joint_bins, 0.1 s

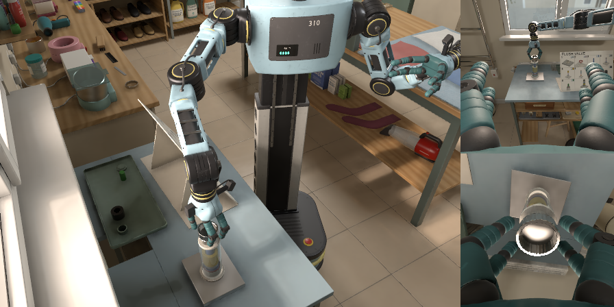R joints 78 32 -83 43 -97 83 157, 615 -324 208, -1 0 -100, 82 57 0, 53, tips 18 -34 131, 19 35 131, -19 35 131, -19 -34 131. L joints -11 20 51 130 -59 96 -137, 331 273 450, 40 -92 -7, -92 -40 -2, 112, tips 19 66 131, 19 -66 131, -19 -66 131, -19 66 131. Torso joints 812. Base. Camera 1267 -291 1015, -76 4 -65, 8 100 -3

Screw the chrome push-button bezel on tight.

128 128 127 128 128 128 90 120 128 128 128 128 128 128 128 128 128 128 128 128 128 128 128 128 128 128 128 255 128 128 128 128 128 128 128 128 128 128 128 128 128 128 128 128
